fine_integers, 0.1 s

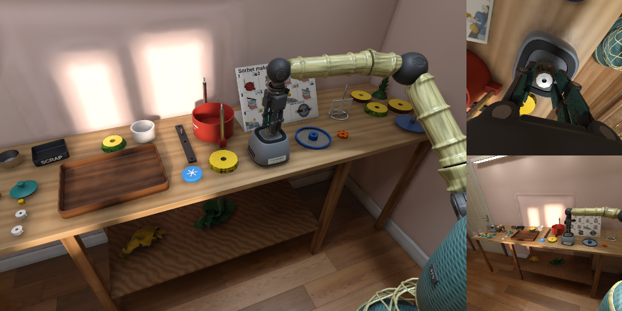R 799 -381 161, 1 0 -100, -72 69 -1, 38. Base. Camera 686 601 816, 20 -74 -65, -96 -28 2
79899,-38100,16071,-12320,28858,-75,3765,0,0,0

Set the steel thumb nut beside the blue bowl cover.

79925,-38163,16119,-5245,30951,-76,3767,-1,0,-1
